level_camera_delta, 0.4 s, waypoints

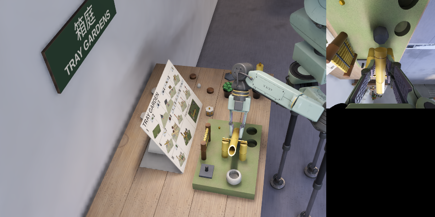R 189 1101 971, -15 84 -53, 96 0 -27, 25. Base. Camera 2091, -7 69 72, 100 10 0

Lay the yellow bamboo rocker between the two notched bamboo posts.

R500507501500499500475 B500500500
